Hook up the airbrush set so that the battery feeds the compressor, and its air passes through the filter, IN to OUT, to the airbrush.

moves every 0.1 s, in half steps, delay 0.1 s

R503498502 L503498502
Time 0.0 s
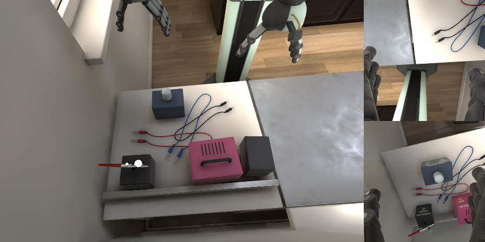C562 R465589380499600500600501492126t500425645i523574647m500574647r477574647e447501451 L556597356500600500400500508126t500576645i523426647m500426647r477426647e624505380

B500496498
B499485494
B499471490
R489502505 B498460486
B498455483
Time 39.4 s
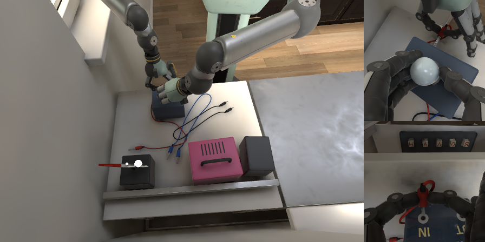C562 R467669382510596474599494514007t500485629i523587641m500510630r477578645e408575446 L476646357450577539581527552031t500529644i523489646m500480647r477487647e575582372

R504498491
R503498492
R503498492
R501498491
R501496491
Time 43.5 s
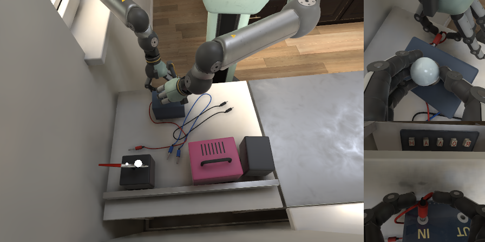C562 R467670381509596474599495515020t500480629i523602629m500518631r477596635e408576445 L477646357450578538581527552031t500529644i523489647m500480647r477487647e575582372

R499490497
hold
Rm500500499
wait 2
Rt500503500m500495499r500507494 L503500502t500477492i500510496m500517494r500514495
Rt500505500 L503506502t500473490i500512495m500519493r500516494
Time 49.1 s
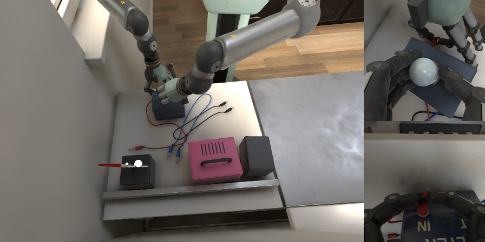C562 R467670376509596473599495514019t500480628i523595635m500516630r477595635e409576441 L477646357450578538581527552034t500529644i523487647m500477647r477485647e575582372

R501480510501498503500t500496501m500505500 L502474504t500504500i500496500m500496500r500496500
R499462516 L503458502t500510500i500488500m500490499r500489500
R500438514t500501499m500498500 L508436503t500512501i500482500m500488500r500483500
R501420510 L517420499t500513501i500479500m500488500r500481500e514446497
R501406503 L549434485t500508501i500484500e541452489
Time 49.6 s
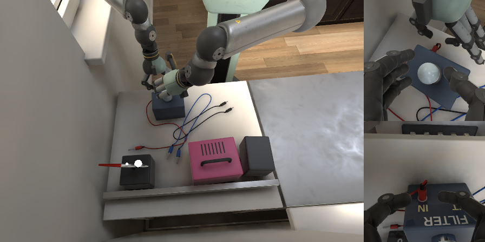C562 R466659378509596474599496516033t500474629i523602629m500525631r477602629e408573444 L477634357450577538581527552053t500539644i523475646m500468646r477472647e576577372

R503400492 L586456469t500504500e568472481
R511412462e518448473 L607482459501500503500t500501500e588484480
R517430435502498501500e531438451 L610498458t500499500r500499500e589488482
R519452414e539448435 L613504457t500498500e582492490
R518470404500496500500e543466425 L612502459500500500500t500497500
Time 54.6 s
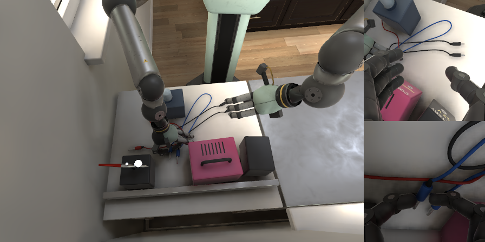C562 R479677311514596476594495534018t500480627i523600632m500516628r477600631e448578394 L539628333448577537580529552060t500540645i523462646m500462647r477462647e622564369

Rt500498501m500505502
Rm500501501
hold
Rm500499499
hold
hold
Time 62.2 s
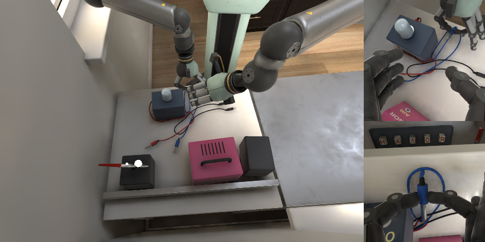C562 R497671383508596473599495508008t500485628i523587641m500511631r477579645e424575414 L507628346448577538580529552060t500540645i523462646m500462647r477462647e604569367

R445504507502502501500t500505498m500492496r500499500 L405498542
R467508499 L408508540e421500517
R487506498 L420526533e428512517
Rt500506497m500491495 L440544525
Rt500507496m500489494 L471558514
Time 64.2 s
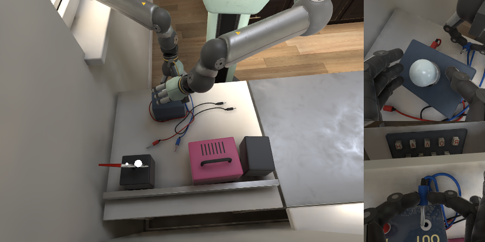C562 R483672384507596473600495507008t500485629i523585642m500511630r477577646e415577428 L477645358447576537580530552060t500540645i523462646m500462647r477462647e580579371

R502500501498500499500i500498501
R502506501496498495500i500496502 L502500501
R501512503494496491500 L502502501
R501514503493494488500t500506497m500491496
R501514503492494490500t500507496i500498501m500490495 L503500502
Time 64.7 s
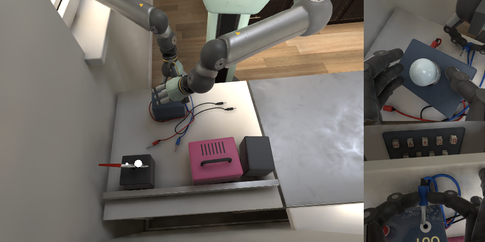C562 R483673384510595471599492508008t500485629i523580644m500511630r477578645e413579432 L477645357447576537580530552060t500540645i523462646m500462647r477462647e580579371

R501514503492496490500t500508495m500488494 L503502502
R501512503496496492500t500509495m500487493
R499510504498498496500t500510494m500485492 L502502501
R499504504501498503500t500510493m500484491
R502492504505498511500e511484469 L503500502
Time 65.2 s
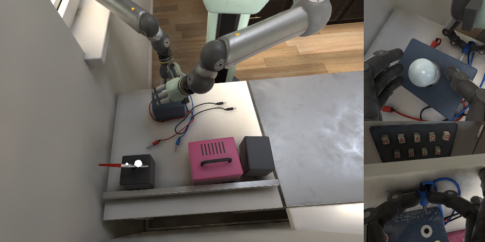C562 R483675384520592467598483512008t500485629i523580644m500511630r477578645e409583442 L477646357447576537580530552060t500540645i523462646m500462647r477462647e580580371

R501478503506496516500e518472447 L503502502
R502470501507496519500
R501472503508498517500t500508495i500498500m500486492
R500480500t500505497m500491495r500499501 L502500501498500499500
R502494501t500504497i500499500m500492495 L502500501
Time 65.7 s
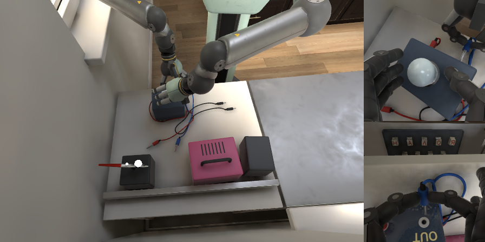C562 R483670384510596473599494514008t500486629i523578645m500511631r477578645e413577432 L477646358448576538580529552059t500539645i523462646m500462647r477462647e580580371

hold
Lt500502500
hold
Rt500505497i500501500r500501499
R500496500504500501500t500507496m500488493r500502499 Lt500502501
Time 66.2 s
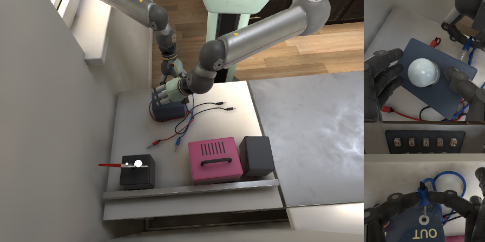C562 R483670384509596473599495514008t500485629i523577645m500511631r477577646e414576431 L477646357448577537580529552059t500539645i523462646m500462647r477462647e579579371

R501490498512502501500t500508495m500487492r500501499
R502488494513504502500m500486492
R503490492513504502500
R503494492509504501500
R502496489
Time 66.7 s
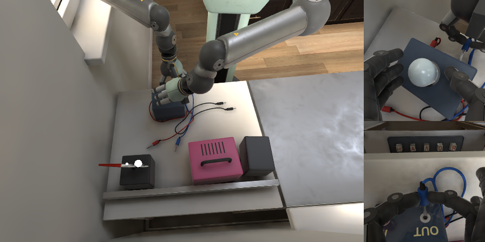C562 R483668383508598482599494511008t500485629i523578645m500511631r477578645e416574427 L477646357448577537580529552059t500539645i523462646m500462647r477462647e579579371

R501496491
R503496492 Lt500503500
R503496492
R503496492
R503496492
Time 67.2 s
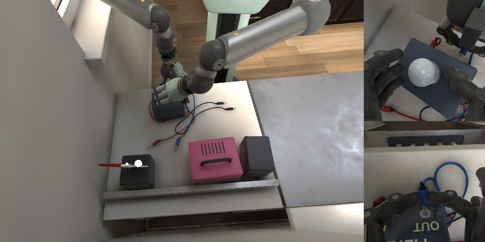C562 R483668380508598483599494510008t500485629i523578645m500511631r477578645e417573425 L477646357448577537580529552059t500539645i523462646m500462647r477462647e579579371

R503498492
R503498492
R503498492500500500500t500509495m500485490
Rt500511494m500482488 Lt500503500
R501498498t500513493m500480486
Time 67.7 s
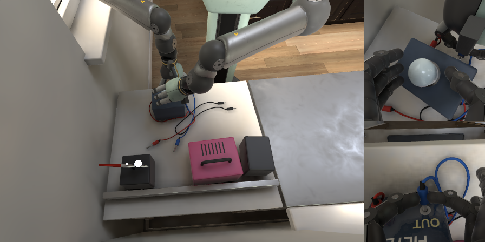C562 R483668378508598484599494510008t500485629i523578645m500511631r477578645e418573423 L477646357448577537580529552059t500539645i523462646m500462647r477462647e579579371

Rt500514491m500478484
Rt500516490m500475482
R503498499t500517488m500473479
hold
hold
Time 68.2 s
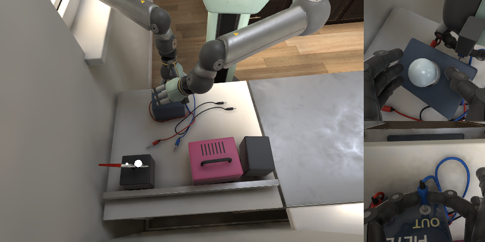C562 R483668378508598484599494510008t500486629i523578645m500511631r477578645e418573424 L477646357448577537580529552059t500539645i523462646m500462647r477462647e579579371

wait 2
L503502502
R502498501 L503506502
L504512501
R502500501t500516489i500499500m500475481r500499501 L504516501t500504500
R502502497t500513492i500497501m500480486r500498501 L503520499
R502502494500498500500t500509494i500496502m500485490r500496502 L503522499
R501498491i500499501r500498501 L501522498t500506501
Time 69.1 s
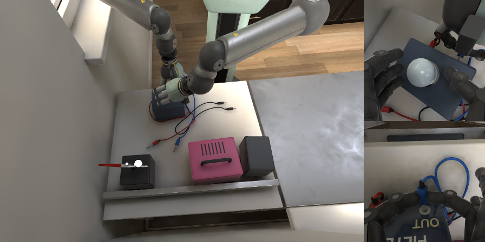C562 R483668378508598484599494510007t500486629i523577645m500511631r477577645e418573423 L477647358448577538580528552058t500538644i523462646m500462647r477462647e578580371

R501496491t500511493i500501500m500482488r500501500
R502494489t500513492m500480486 Lt500507502
Rt500515490i500501499m500477483 Lt500508502
R503498488t500516489i500501499m500475481
R503500485t500517487m500474479 Lt500508502
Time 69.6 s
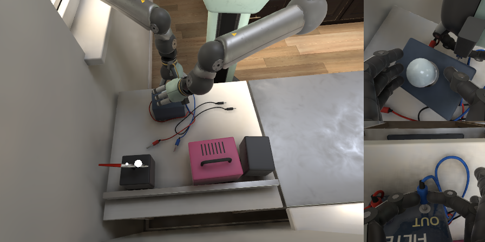C562 R483667378508598484599494511007t500486629i523576646m500511631r477577646e418573423 L477647358449577539581527553058t500538644i523462646m500462647r477462647e577580372

R504500483t500517488 Lt500509502
R503500485
R502500482 Lt500509502
R503498478
R502498475 Lt500510502
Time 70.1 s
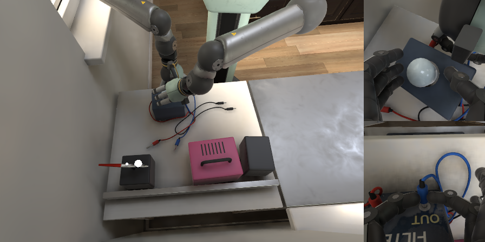C562 R483668376508598484599494511008t500486629i523577645m500511631r477577646e419573422 L477647358449577538581527553058t500538644i523462646m500462647r477462647e577580372

R502498475
R502498475 Lt500511502
R502498475
R503498478
R502500479 L502524501t500511502
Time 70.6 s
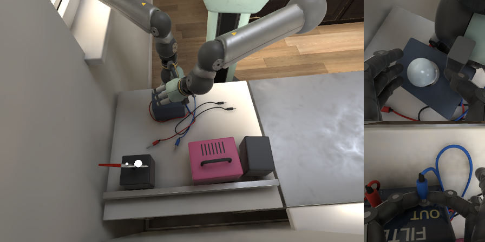C562 R484668373508598484599494511008t500486629i523577645m500511631r477577646e420573420 L477647358449577538581527552058t500538645i523462646m500462647r477462647e577579372

R502500479 Lt500512502
R501498481
hold
Lt500513501
R501498488e500490500
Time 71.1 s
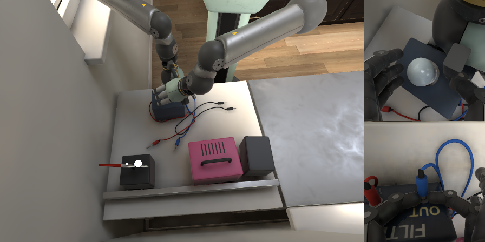C562 R484668372508598484599494511008t500486629i523577645m500511631r477577646e421573420 L477647357449577538581527553058t500538645i523462646m500462647r477462647e577579372

R499500494
R500500500
R499500504 Lt500513500
R500500507
R499500509500500500500 Lt500512500
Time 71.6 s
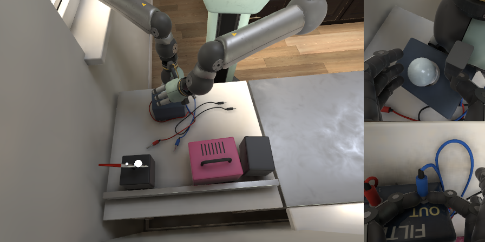C562 R484668372508598483599494511008t500486630i523577645m500511631r477577646e420572420 L477647357449577539581527553059t500539645i523462646m500462647r477462647e577579372

R499500509
R499500509
hold
hold
R502500501500500500500 Lt500511501
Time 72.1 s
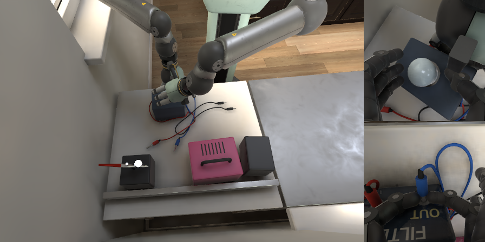C562 R484668373508598483599494511008t500486630i523577645m500511631r477577646e420573421 L477647357449577539580527553059t500539644i523462646m500462647r477462647e577580372

hold
hold
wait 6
Rt500511493m500483489
Rt500502499m500497499
Rt500499500m500501500 Lt500510501
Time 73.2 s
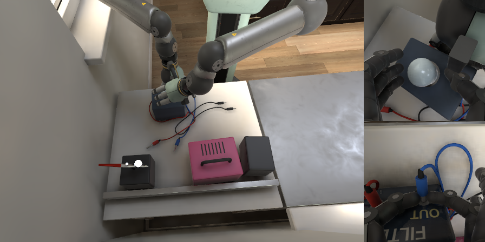C562 R484668373508598483599494511008t500485630i523577645m500511631r477577646e420573421 L477647357449577539581527553059t500539644i523462646m500462647r477462647e577580372

R500500500
Rt500498500m500501500
Rt500498500m500502500
Rt500495500m500505500
Rt500495500i500511494m500507500r500511494 Lt500511502
Rt500497500i500517491r500518489
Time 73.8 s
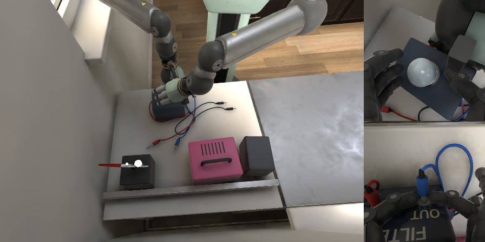C562 R484668373508598483599494511015t500482630i523577645m500514631r477578645e420573421 L477647358449577539581527553058t500538644i523462646m500462647r477462647e577580372

Rt500499499r500519488
Ri500512492m500501499r500515490
Ri500510492
R500500507497500501500r500505496
R498506525493502500500i500505496
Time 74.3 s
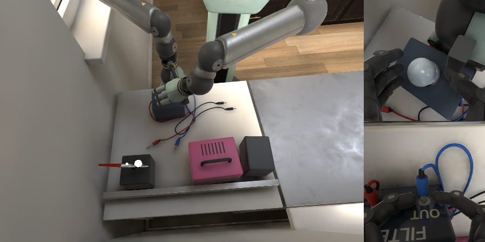C562 R484668373508598483599494511020t500480629i523599632m500518630r477601631e420573421 L477647357449577539581527553058t500539645i523462646m500462647r477462647e577580372

R498512539488504499500i500503498
R497514544486504500500r500501499
R498510535488504499500 Lt500510501
R501504517
Ri500501499
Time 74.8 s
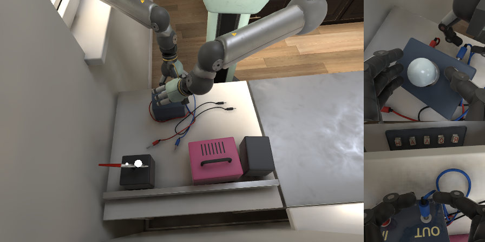C562 R483670382508596473600494508020t500480629i523602630m500518630r477602629e415576428 L477647358449577539581527553058t500538645i523462646m500462647r477462647e577580372

hold
R500500500
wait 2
R500500500
R500502500
hold
Lt500511501
hold
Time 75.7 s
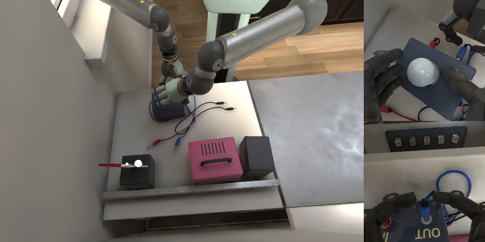C562 R483670382508596473600494508021t500480629i523601630m500518630r477603629e414577429 L477647358449577539581527553058t500538645i523462646m500462647r477462647e577580372

Rm500499501
R501494496
R500490493
R501490496
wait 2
R501500498
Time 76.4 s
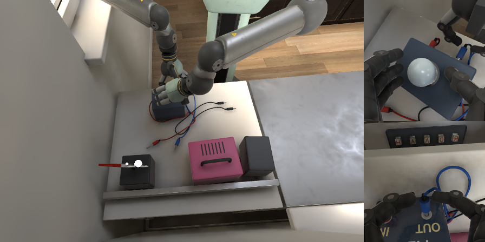C562 R483669382508596473600494508020t500480629i523601630m500518631r477603629e415576429 L477647357449577539581527553059t500539645i523462646m500462647r477462647e577580372

Rt500501500m500498499
Rt500504500m500495499
R502500501t500505500m500495499
Rm500495500 Lt500510501
Rt500504500m500495500
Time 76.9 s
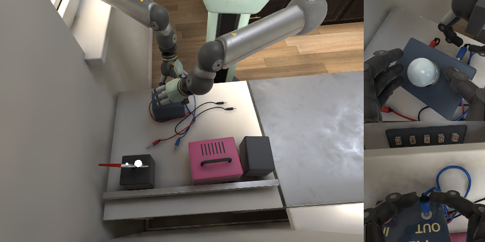C562 R483669381508596473600494508012t500484629i523601630m500513630r477603629e415576429 L477647357449577539581527553059t500539645i523462646m500462647r477462647e577580372

Rt500503500m500495500
Rt500504500m500495500
Rt500504500m500495500
Rt500503498i500500499m500493496r500499501
Rt500510494i500498502m500484490r500496504
